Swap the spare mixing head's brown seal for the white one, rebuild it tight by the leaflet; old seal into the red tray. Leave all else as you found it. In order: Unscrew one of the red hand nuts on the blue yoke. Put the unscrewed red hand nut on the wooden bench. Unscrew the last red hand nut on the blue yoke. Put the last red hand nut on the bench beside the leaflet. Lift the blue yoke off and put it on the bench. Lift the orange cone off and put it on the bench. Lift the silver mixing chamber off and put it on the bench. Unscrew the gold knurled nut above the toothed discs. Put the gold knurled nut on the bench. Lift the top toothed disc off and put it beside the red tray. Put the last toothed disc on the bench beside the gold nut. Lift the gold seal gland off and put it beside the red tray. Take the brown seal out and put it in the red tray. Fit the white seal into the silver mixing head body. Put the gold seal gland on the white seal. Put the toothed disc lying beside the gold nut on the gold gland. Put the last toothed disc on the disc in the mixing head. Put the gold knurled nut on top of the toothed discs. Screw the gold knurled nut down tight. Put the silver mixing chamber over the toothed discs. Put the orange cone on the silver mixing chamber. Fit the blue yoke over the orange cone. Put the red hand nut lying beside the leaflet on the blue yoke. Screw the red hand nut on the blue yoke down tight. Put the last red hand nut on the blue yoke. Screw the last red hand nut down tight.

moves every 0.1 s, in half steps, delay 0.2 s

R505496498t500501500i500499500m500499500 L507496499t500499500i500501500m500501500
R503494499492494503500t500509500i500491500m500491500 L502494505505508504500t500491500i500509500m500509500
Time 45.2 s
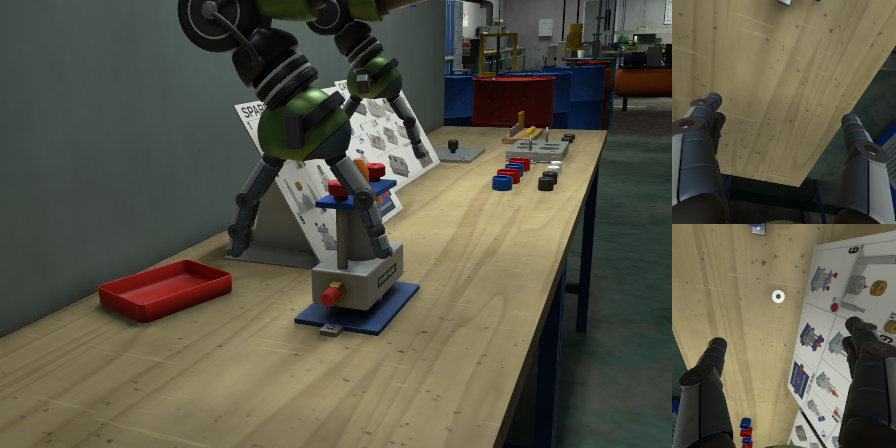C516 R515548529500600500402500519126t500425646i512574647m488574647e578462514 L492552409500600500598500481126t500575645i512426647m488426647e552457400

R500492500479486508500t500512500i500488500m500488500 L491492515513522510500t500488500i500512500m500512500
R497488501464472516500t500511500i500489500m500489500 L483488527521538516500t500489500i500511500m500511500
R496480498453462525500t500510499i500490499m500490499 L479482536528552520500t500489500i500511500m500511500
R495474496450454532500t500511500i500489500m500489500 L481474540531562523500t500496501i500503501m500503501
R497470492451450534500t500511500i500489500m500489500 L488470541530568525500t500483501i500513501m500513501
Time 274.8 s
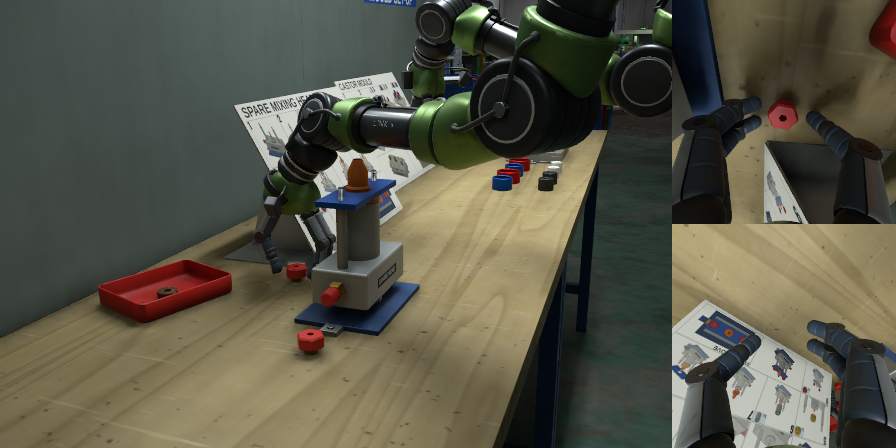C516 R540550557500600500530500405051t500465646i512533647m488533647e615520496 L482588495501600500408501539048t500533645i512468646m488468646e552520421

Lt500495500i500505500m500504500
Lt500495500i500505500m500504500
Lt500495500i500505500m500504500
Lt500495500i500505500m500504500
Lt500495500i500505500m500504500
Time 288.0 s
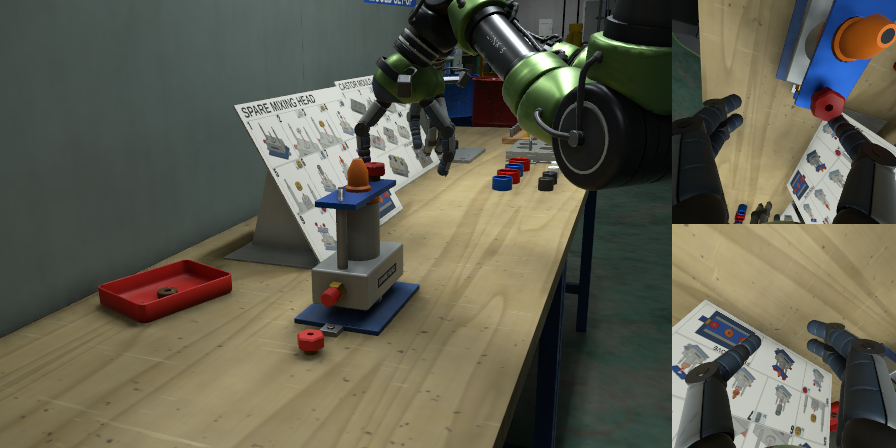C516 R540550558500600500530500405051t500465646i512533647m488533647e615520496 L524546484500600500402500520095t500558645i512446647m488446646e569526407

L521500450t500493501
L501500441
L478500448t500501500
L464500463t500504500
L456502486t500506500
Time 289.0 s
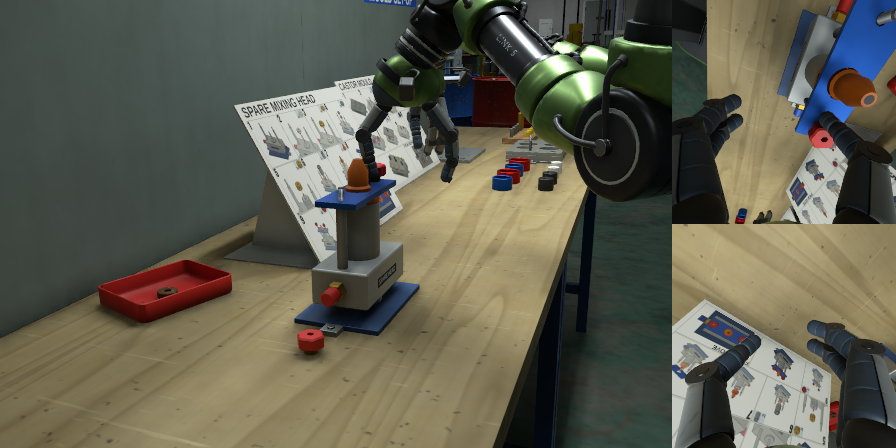C516 R540550557500600500530500405051t500465646i512533647m488533647e615520496 L523547475500600500402500519087t500550646i512446647m488446646e571527400

L525498527t500499500
L524498524
L500498524t500495501
L473498516t500493501
L458500472t500494501
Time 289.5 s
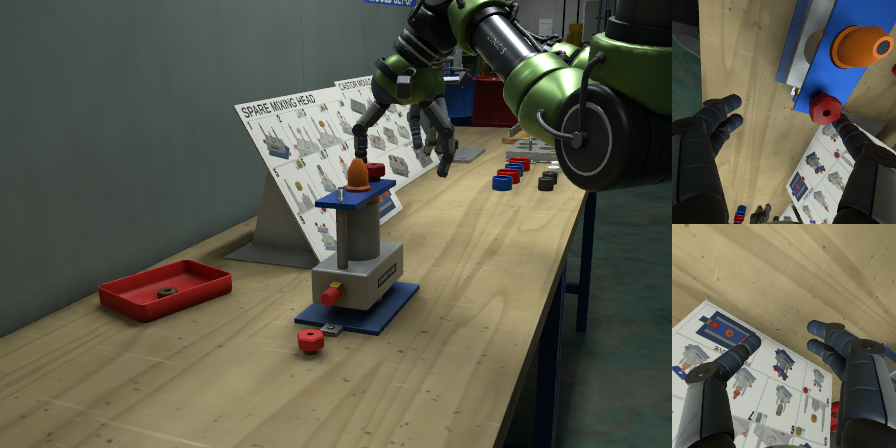C516 R540550558500600500530500405051t500465646i512533647m488533647e615520496 L524546483500600500402500520099t500563644i512446647m488446646e569527406

L466500427
L501500423
L531498453
L534498498
L518498524
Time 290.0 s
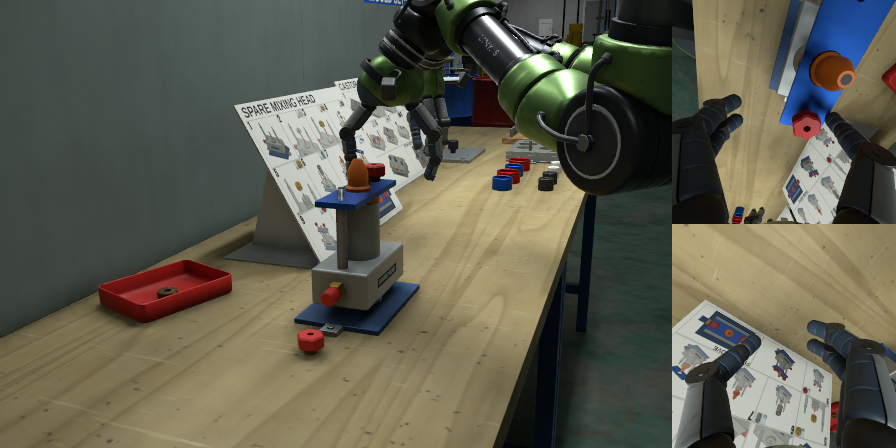C516 R540551558500600500530500405051t500465646i512533647m488533647e615520496 L519547477501600500402500520092t500555645i512446647m488446646e570527402

L505500537
L506498545
L517498543t500495501
L523498540t500492501
L504498533t500491501
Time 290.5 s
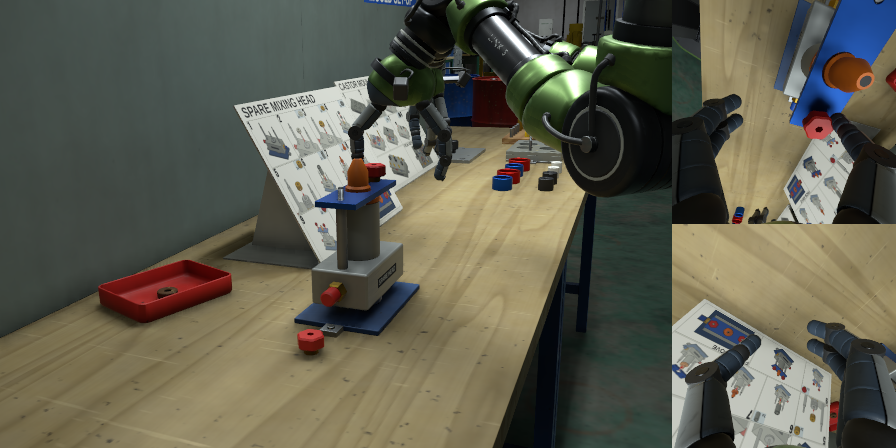C516 R540550557501600500530500405051t500465646i512533647m488533647e615520496 L522547479500600500402500519098t500561645i512446647m488446646e570527404

L478498518t500490501
L461498471t500492501
L467500425t500499500
L499500422t500503500
L530500454
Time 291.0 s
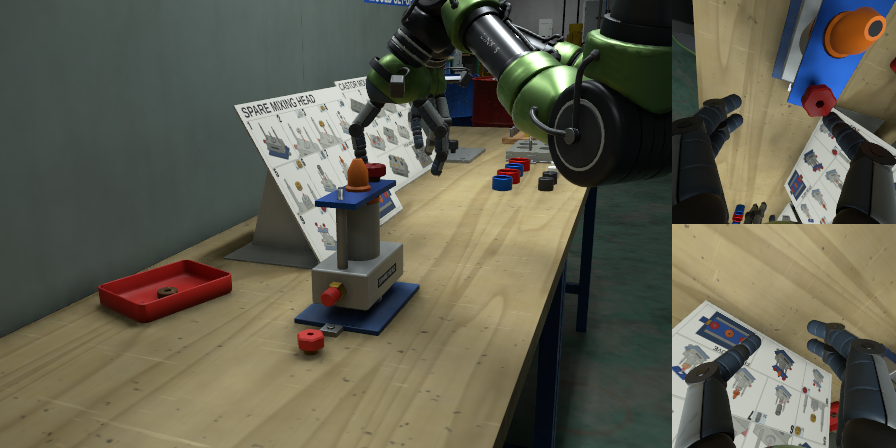C516 R541550558500600500530500405051t500465646i512533647m488533647e616520496 L520546485500600500402500520089t500552646i512446647m488446646e568526408

L534498498t500503500
L519498525
L506498538
L506498545
L517498543t500494500
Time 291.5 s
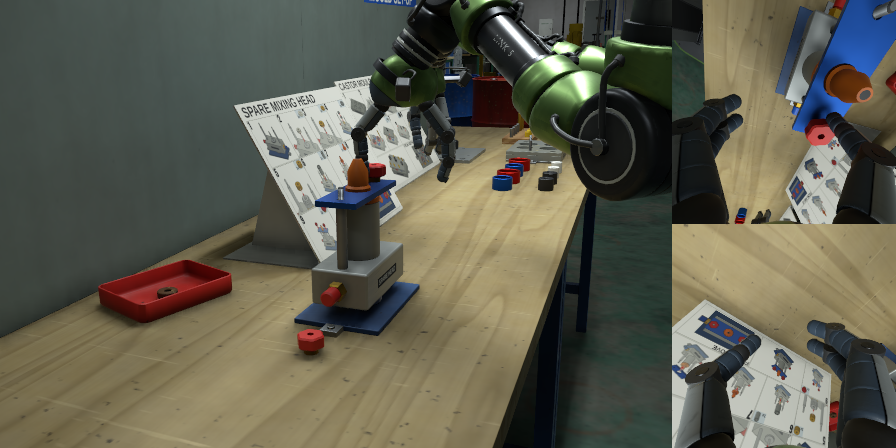C516 R540550557500600500530500405051t500465646i512533647m488533647e615520496 L522547476500600500402500519095t500558645i512446647m488446646e571527401

L523498541t500492501
L505498536t500490501
L478498518t500489501
L461498471t500492501
L465500424t500500501
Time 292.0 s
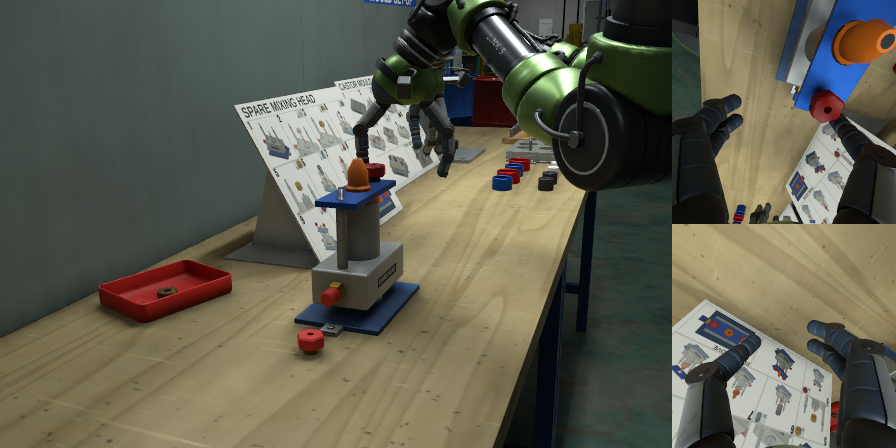C516 R540550558500600500530500405051t500465646i512533647m488533647e615520496 L524547485500600500402500519094t500558645i512446647m488446646e569526407

L499500422t500503500
L530500454t500504500
L534498498
L519498526
L506498538
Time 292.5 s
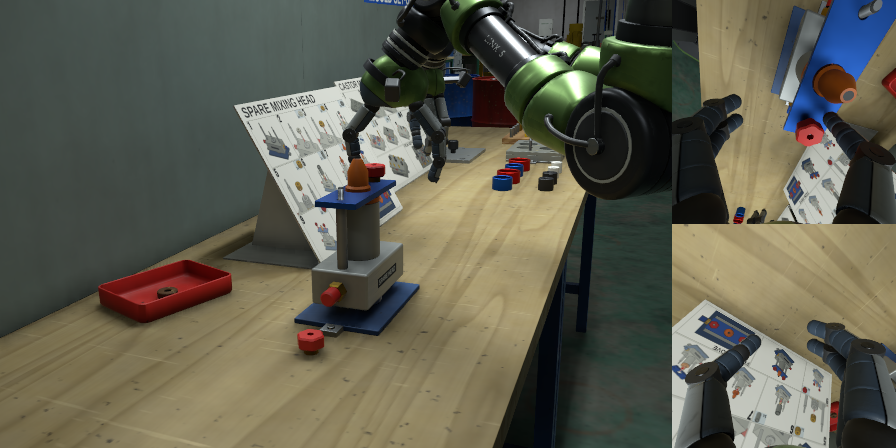C516 R540550557500600500530500405051t500465646i512533647m488533647e615520496 L520547475500600501402500520091t500554646i512446647m488446646e571527400

L508498545
L516498545t500495500
L524498542t500493501
L514498535t500491501
L499498526t500490501
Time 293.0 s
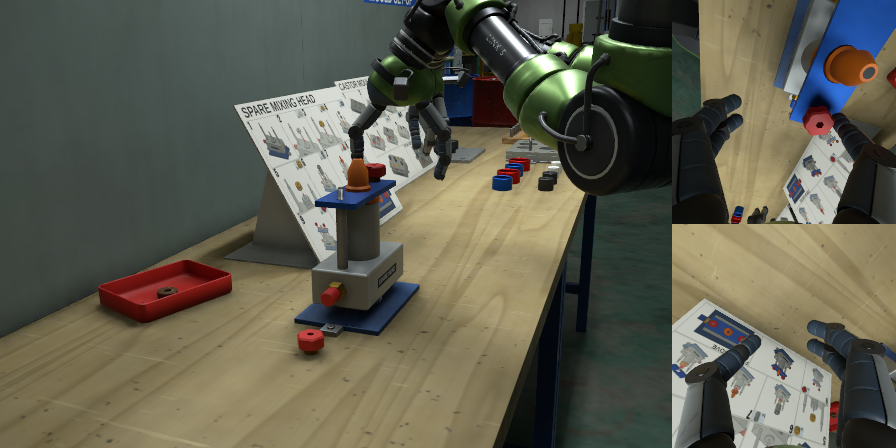C516 R540550557501600500530500405051t500465646i512533647m488533647e615520496 L522547481500600500402500518098t500562645i512446647m488446646e570527405

L489498515t500491501
Lt500499500
Lt500503500
hold
hold
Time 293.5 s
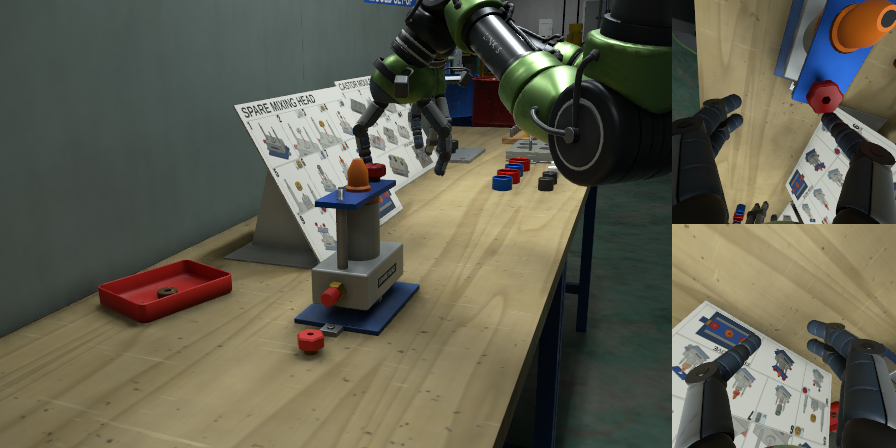C516 R541550558500600500530500405051t500465646i512533647m488533647e615520496 L523547486500600500402500520088t500551646i512446647m488446646e568526409

L494498495500488500500t500495500i500503500m500505500
L483498490500476500500t500495500i500504500
L473496487500466500500t500495500m500506500
L469496486500464500500t500495500i500504500m500506500
L469498486500464500500t500495500i500504500m500505500
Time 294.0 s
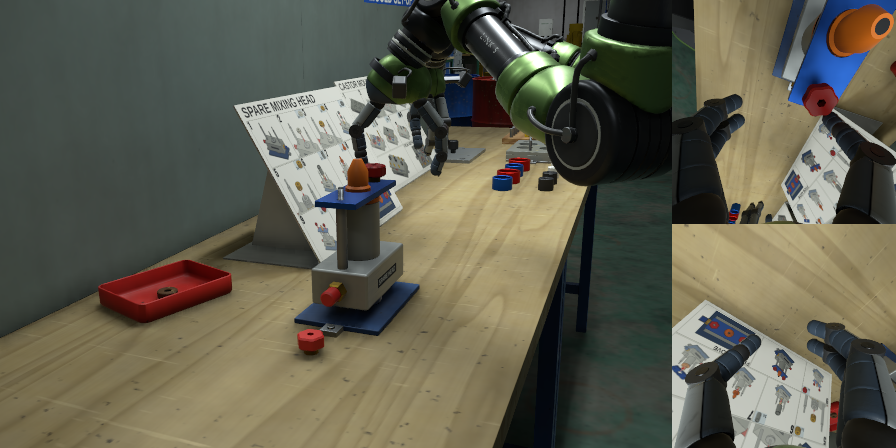C516 R540550558500600500530500405051t500465646i512533647m488533647e615520496 L521547486500600500401500514086t500551645i512448647m488449646e568526410

L469498486500464500500t500495500i500504500m500505500
L474496486500468500500t500495500i500504500m500505500
L479496488500472500500t500495500i500504500m500505500
L486498491500480500500t500495500i500504500m500505500
L490498493500486500500t500495500i500504500m500505500
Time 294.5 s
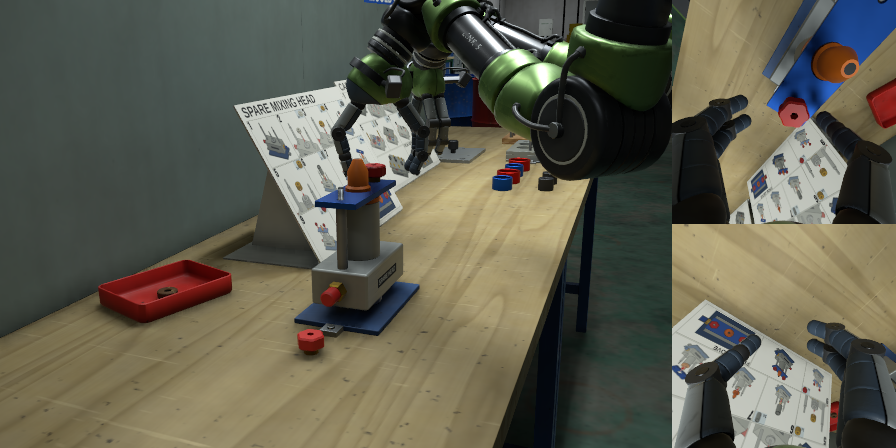C516 R540550558500600500530500405051t500465646i512533647m488533647e615520496 L514546483501600501401501488073t500545645i512453647m488456646e565525413

Lt500495500i500505500m500505500
Lt500495500i500505500m500505500
Lt500495500i500505500m500505500
Lt500495500i500505500m500505500
Lt500495500i500505500m500505500
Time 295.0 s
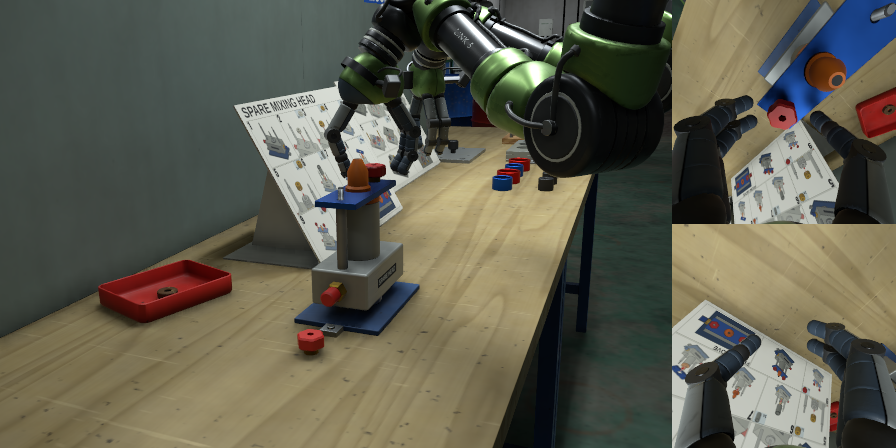C516 R540550557500600500530500405051t500465646i512533647m488533647e615520496 L512546482501600501403501478059t500537646i512459647m488463646e564525414

Lt500495500i500505500m500505500
Lt500495500i500505500m500505500
Lt500495500i500505500m500505500
Lt500495500i500506500m500505500
Lt500495500i500506500m500505500
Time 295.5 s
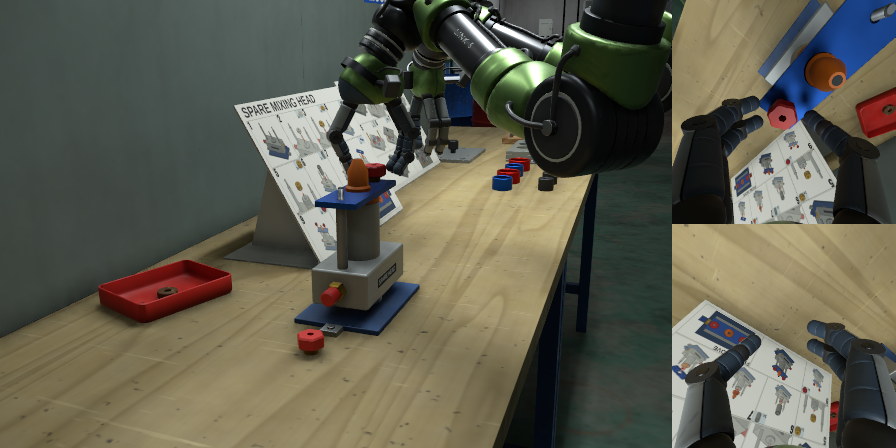C516 R540550557500600500530500405051t500465646i512533647m488533647e615520496 L512546482501600501403501478045t500530646i512466647m488470646e564525414

Lt500495500i500506500m500505500
Lt500495500i500506500m500505500
Lt500495500i500506500m500505500
Lt500498500i500506500m500505500
Lt500500499i500506500m500500501
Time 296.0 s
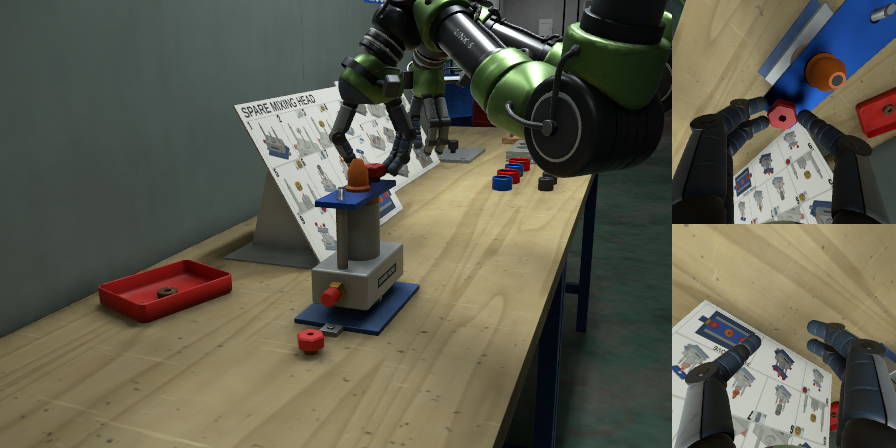C516 R540550557500600500530500405051t500465646i512533647m488533647e615520496 L512546482501600501403501478030t500523646i512474647m488477646e564525414

Li500506500m500499500
Lt500493498i500504498m500505498
L501500498500504500500t500483495i500511496m500512496
L500500500500526500500t500482494i500511495m500513496
L500498500500552500500t500482493i500513495m500513496
L503498499500574500500t500480492i500516494m500515495
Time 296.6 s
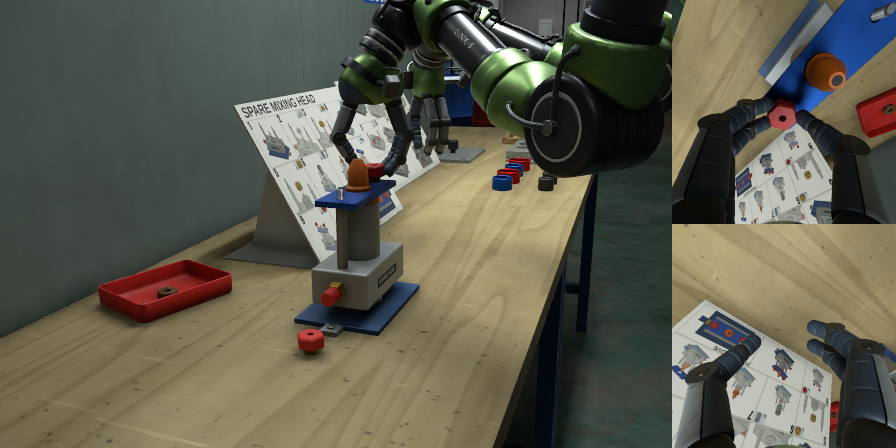C516 R540550558500600500530500405051t500465646i512533647m488533647e615520496 L512546482501600501402501479024t500521645i512480647m488480646e564525414

L503498499500580500500t500478491i500518493m500517494
L503498499500582500500t500476489i500520492m500519493
L503498499500582500500t500475488i500521492m500520492
L503498499502584501500
L503498499502580501500
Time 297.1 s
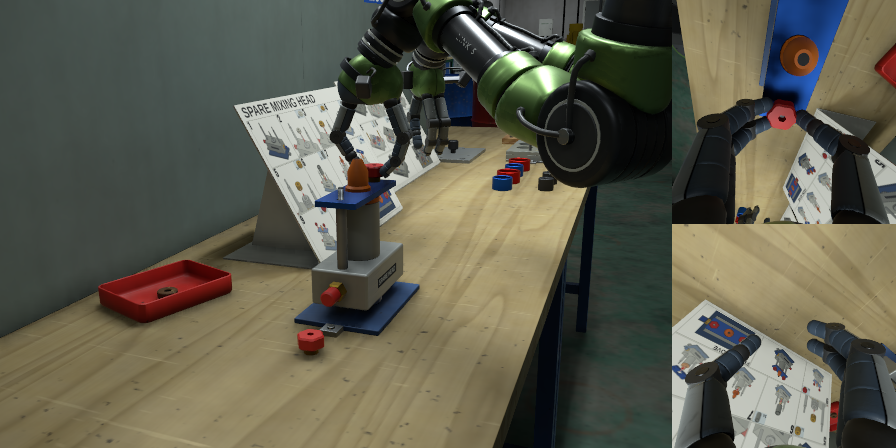C516 R540550558500600500530500405051t500465646i512533647m488533647e615520496 L512546482501600499405502531023t500520645i512480646m488480646e566526409

L503498499502556501500
L502498496502530501500
L500498496i500523491m500518493
L498498495500504500500
hold
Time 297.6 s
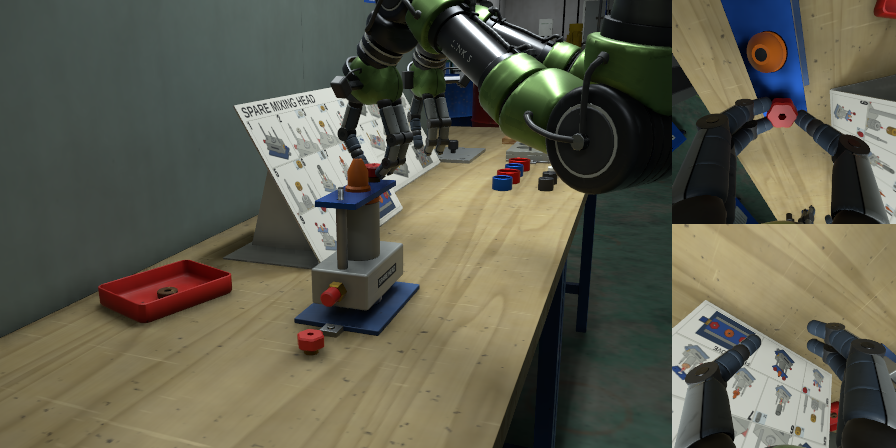C516 R541550558500600500530500405051t500465646i512533647m488533647e615520496 L512546483501600500426501567022t500520644i512479647m488482646e567527405

hold
Lt500481493i500518494m500513496
Lt500493498i500506498m500504499
Lt500501500i500499500m500499500
Lt500502500i500498500m500498500
Lt500503500i500497500m500497500
Lt500504500i500496500m500496500
Lt500513500i500490500m500487500
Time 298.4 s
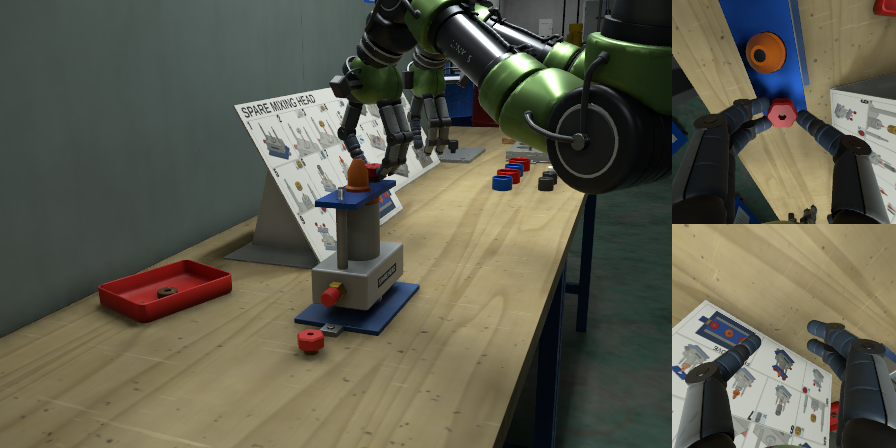C516 R540550558500600500530500405051t500465646i512533647m488533647e615520496 L512546483501600499427501568027t500522645i512476647m488479646e567527405

Lm500485499
L503498499t500508501m500490500
Lt500503500m500497500
hold
hold
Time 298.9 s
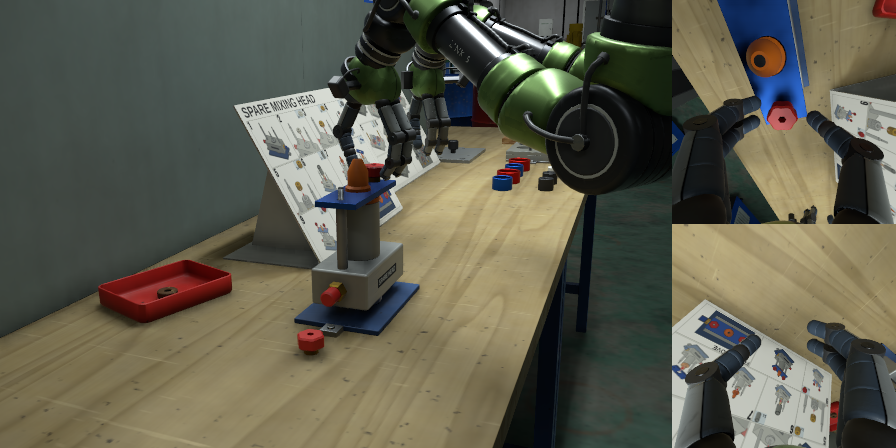C516 R540550557500600500530500405051t500465646i512533647m488533647e615520496 L512546482501600499427501568051t500535645i512467647m488465646e567527405

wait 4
L501494498
L502470496
L498444490500496500500
L485442462500486500500
L471460429500472500500
L458488401500462500500
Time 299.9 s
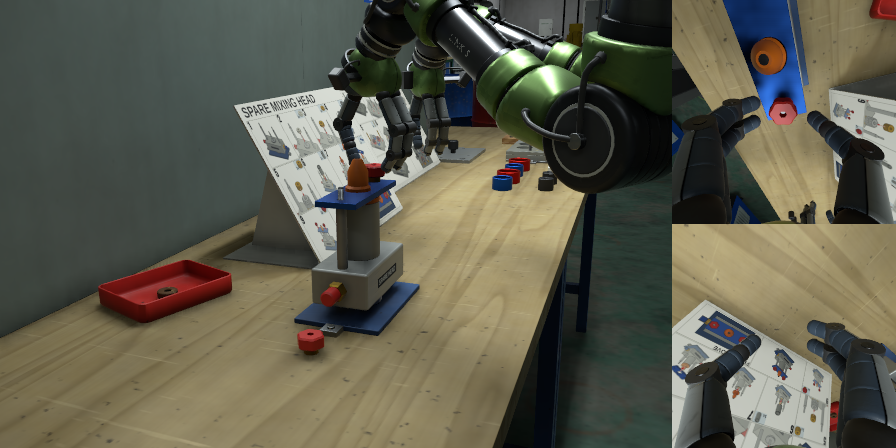C516 R540550557500600500530500405051t500465646i512533647m488533647e615520496 L512542482501600500427501568052t500535645i512466647m488466646e566526406

L453508388500456500500
L449520381500454500500
L449524381498452499500
L449526381498452499500
L450528384497452501500
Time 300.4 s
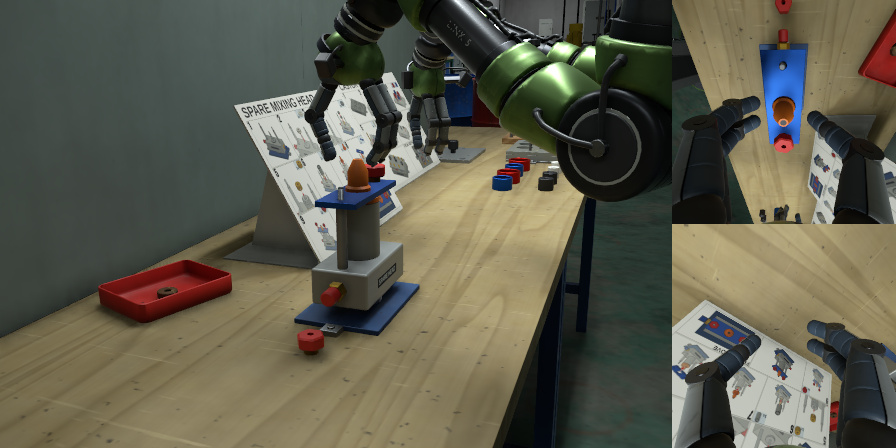C516 R540550557500600500530500405051t500465646i512533647m488533647e615520496 L503539463501600501411501546052t500535645i512466647m488466646e569527399

L451534387497454501500
L454542395499458502500
L466560420499470502500
L481576451499482502500
L494588480497492501500
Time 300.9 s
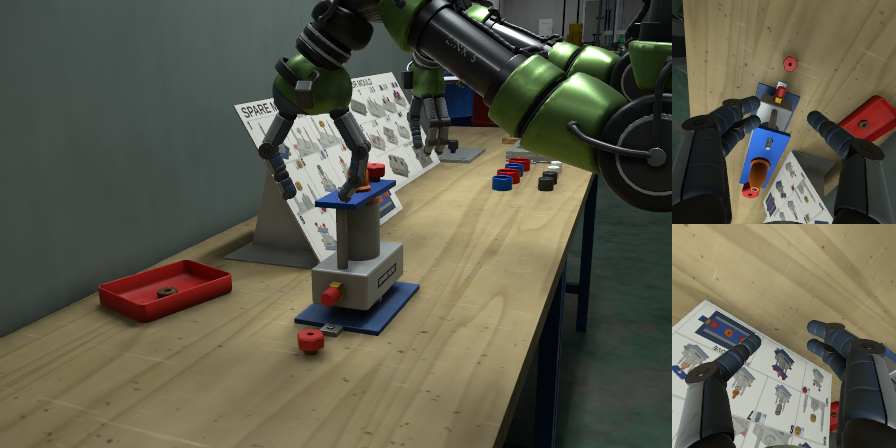C516 R540550557500600500530500405051t500465646i512533647m488533647e615520496 L493546438502600501401502513052t500535645i512466647m488466646e574528393

L499590493
L501590498
L503590499
L503588499
L503584499
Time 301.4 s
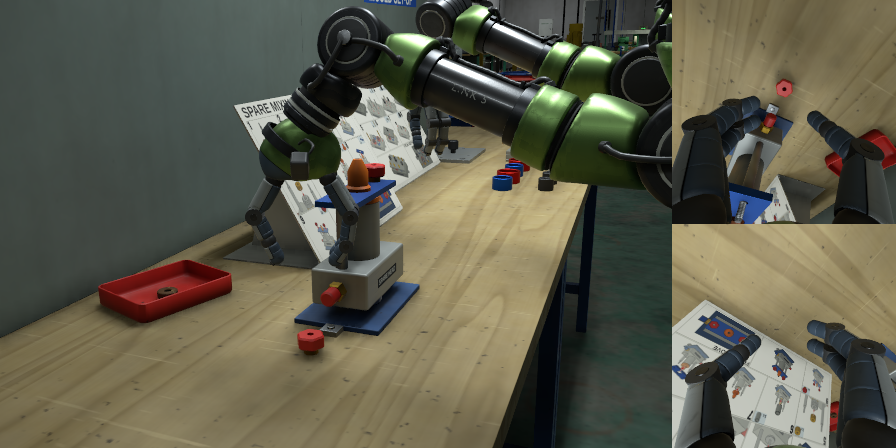C516 R540550557500600500530500405051t500465646i512533647m488533647e615520496 L490564432502600500400502505052t500535645i512466647m488466646e580527390

L503568499
L503550499
L503526499
hold
hold
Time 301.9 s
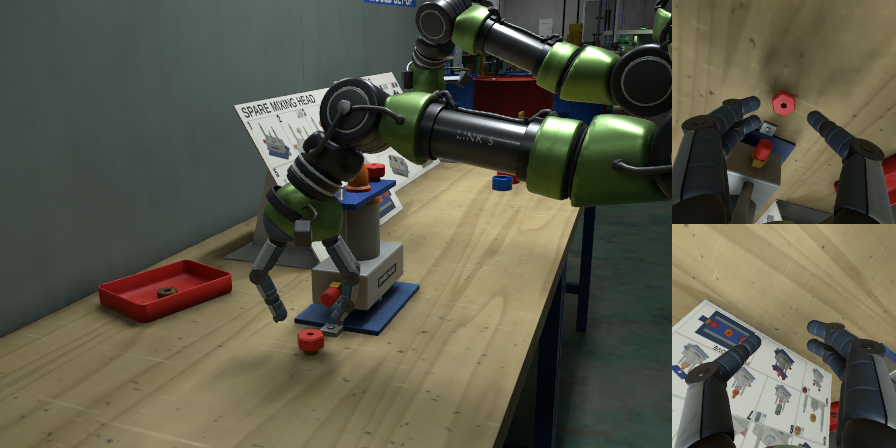C516 R540550557500600500530500405051t500465646i512533647m488533647e615520496 L490580432502600500400502505052t500535645i512466647m488466646e582527389

L500498500
hold
hold
hold
L501512498t500496500i500505499m500504500
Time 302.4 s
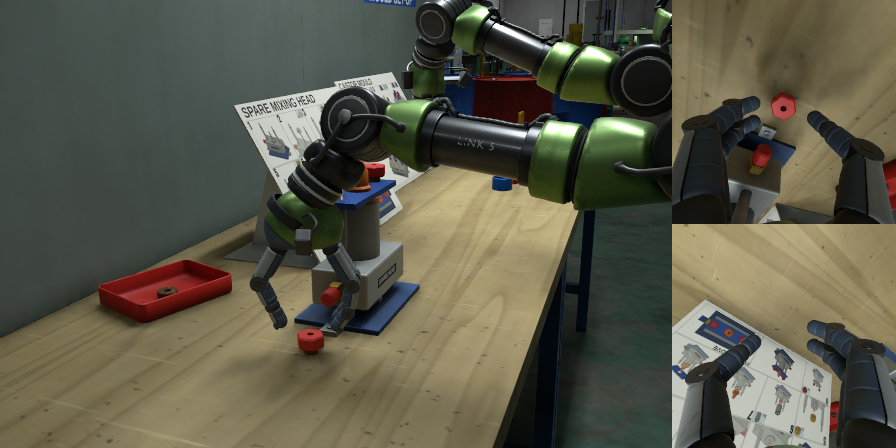C516 R540550557500600500530500405051t500465646i512533647m488533647e615520496 L490582432501600500400501505052t500535645i512466647m488466646e582527389

L500524500t500495500m500505500
L500532500i500505500m500505500
L500528500t500496500i500505500m500505500
L501518498t500496500i500504500m500505500
Lt500496500i500505500m500505500
L503502499t500496500i500505500m500505500
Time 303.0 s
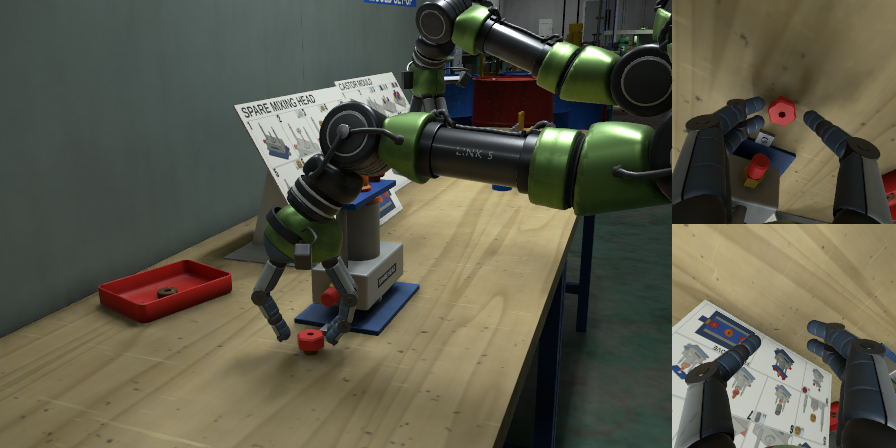C516 R540550557500600500530500405051t500465646i512533647m488533647e615520496 L490586432502600500400502505042t500530645i512471647m488471647e582527389

Lt500496500i500505500m500505500
Lt500496500i500505500m500505500
Lt500496500i500505500m500505500
Lt500496500i500505500m500505500
Lt500500501i500501500m500501500
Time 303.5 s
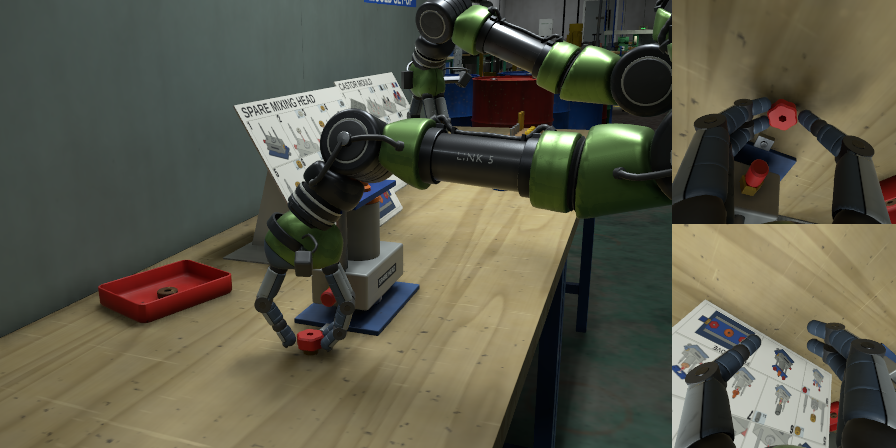C516 R540550557500600500530500405051t500465646i512533647m488533647e615520496 L490588432501600500400501505029t500524645i512478646m488479647e582527389

Lt500496499i500503499m500503499
L501494498t500492497i500506498m500506498
L500472500t500489496i500508497m500508497
L500448500
L500426500t500490497i500509497m500509497
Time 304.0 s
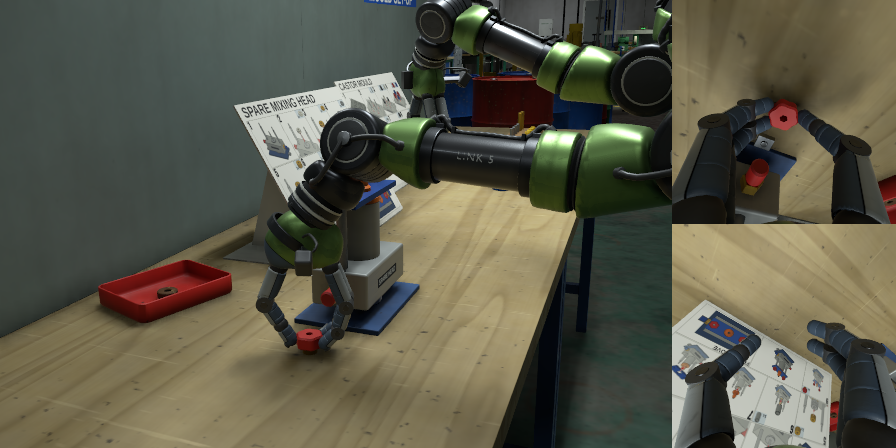C516 R540550557500600500530500405051t500465646i512533647m488533647e615520496 L490587432501600500400501505025t500522645i512480647m488481647e582527389

L503418499
L503416499
L503416499
L504416502500498500500
L504414506500496500500
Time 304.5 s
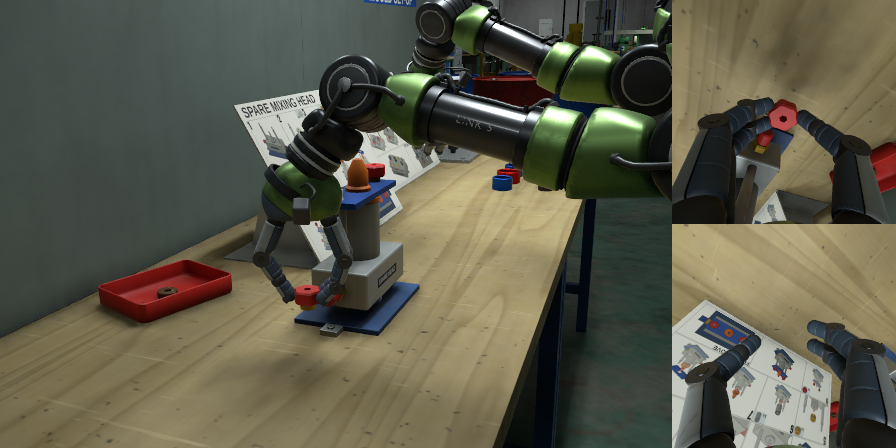C516 R540550557500600500530500405051t500465646i512533647m488533647e615520496 L490572432501600500400501505024t500522645i512481646m488481646e582527389

L510410520500488500500
L518408537500480500500
L527410555500470500500
L533412566500462500500
L537416572500458500500
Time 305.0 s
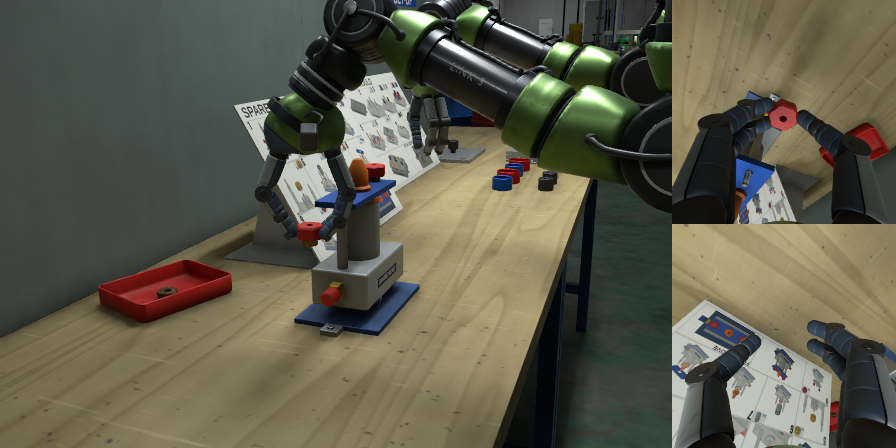C516 R540550557500600500530500405051t500465646i512533647m488533647e615520496 L492553436501600500400501497024t500522645i512481646m488481646e577528391

L537422572501458498500
L534444564501462498500
L527472555499468497500
L519500535498480499500
L509516518
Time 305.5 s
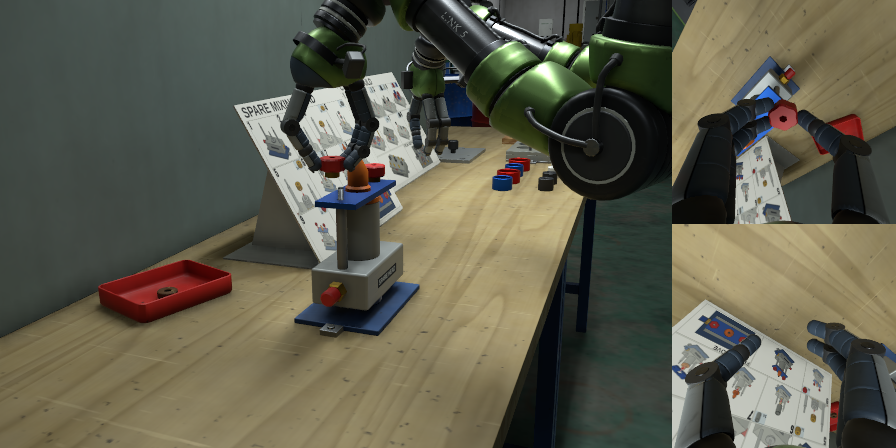C516 R540550558500600500530500405051t500465646i512533647m488533647e615520496 L498537451500600501405501468024t500522645i512481646m488481646e566527401

L505516503
L503510499501500498500
hold
hold
hold
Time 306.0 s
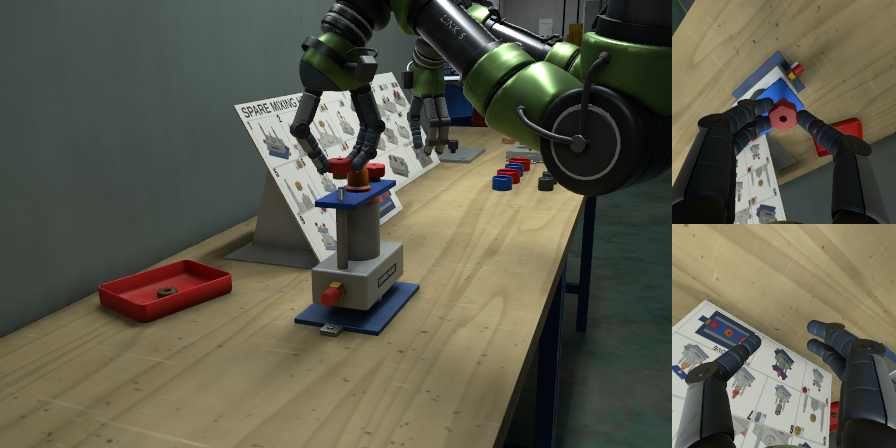C516 R540550557500600500530500405051t500465646i512533647m488533647e615520496 L500539454501600500408501462024t500522645i512481646m488481646e565526404

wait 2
L502500496
L504504497501500498500
L504510497
L503514499
L501518498
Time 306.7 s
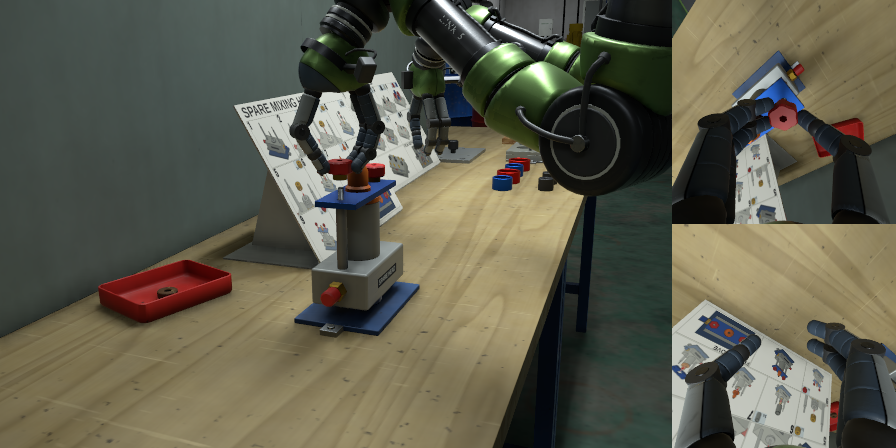C516 R540550557500600500530500405051t500465646i512533647m488533647e615520496 L500540454501600501407501462024t500522645i512481646m488481646e565526404

L501518498
L501518498
L503516499500502500500
L503512499500516500500
L503506499502530501500
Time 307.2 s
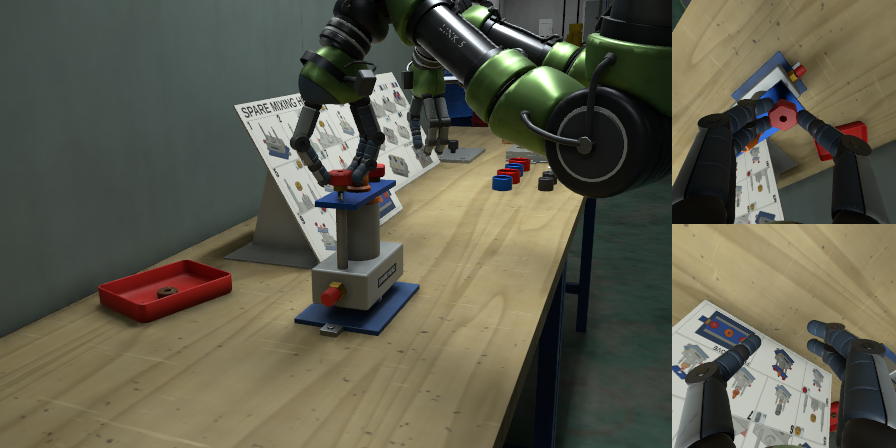C516 R540550557500600500530500405051t500465646i512533647m488533647e615520496 L500543454502600501408502462024t500522645i512481646m488481646e566527403

L501500498502542501500
L501500498500546500500
L501500498500548500500
L501500498500548500500
L501500498502548501500
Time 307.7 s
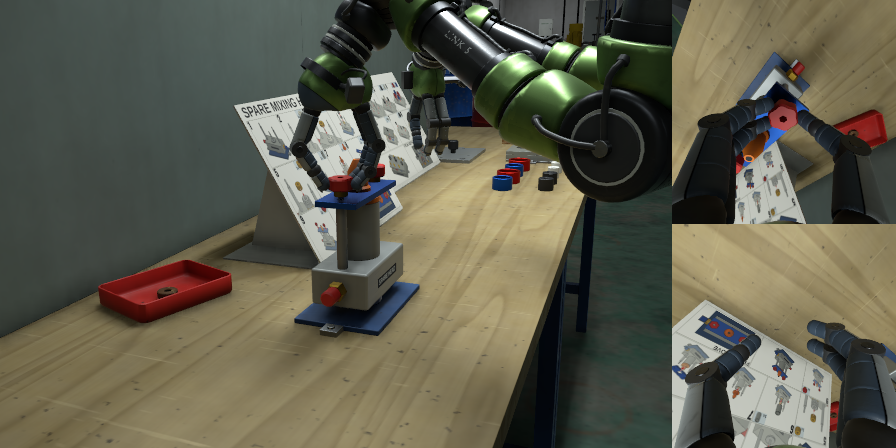C516 R540550557500600500530500405051t500465646i512533647m488533647e615520496 L500545454502600501402502482024t500522645i512481646m488481646e568527400

L501500498502548501500
L501500498501548503500
L501500498499546502500
L501498498500532500500
hold
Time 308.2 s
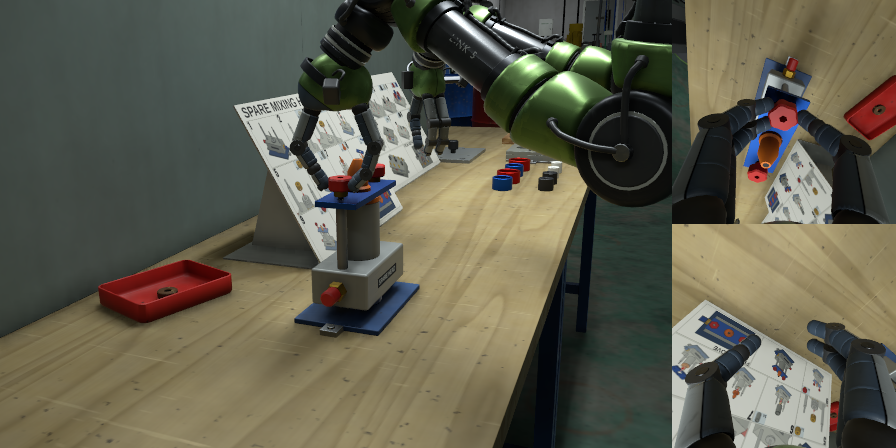C516 R540550557500600500530500405051t500465646i512533647m488533647e615520496 L500545455502600500402502518024t500522645i512481646m488481646e571527397

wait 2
Lt500492498i500506498m500506498
Lt500497499i500502499m500502499
Lt500501500i500499500m500499500
Lt500502500i500498500m500498500
Lt500503500i500497500m500497500
Lt500504500i500496500m500496500
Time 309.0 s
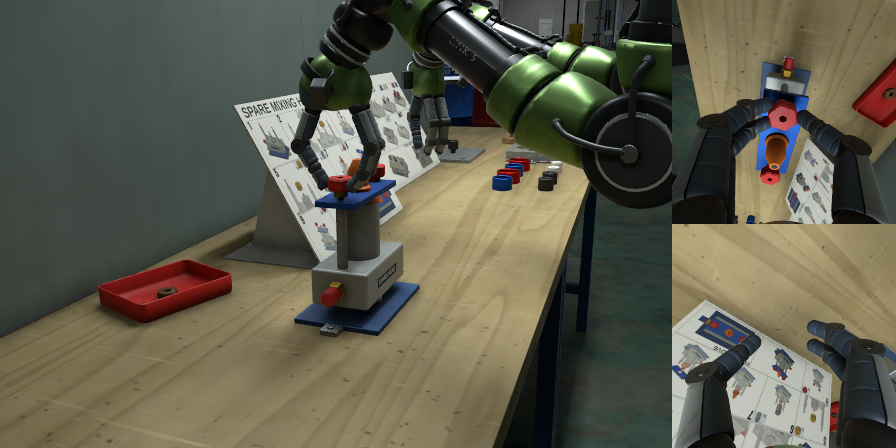C516 R540550557500600500530500405051t500465646i512533647m488533647e615520496 L500545455502600500405502532026t500523645i512479646m488480646e572528396

Lt500512500i500488500m500486500
L503500499t500520500i500480500m500480500
Lt500526500i500474500m500474500
Lt500521500i500477500m500478500
hold
hold
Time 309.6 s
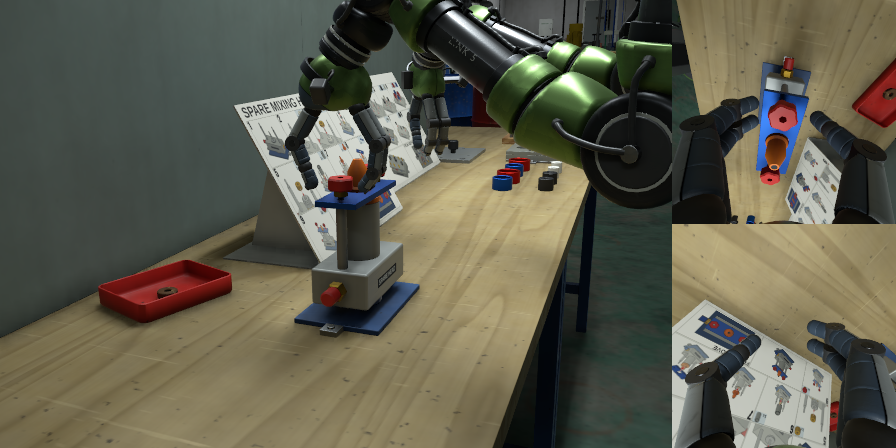C516 R540550557500600500530500405051t500465646i512533647m488533647e615520496 L500545454502600500405502532065t500542645i512460647m488460647e572528396

hold
hold
L504498495
L518498480501498503500
L535500463502498505500
L547500451502496505500
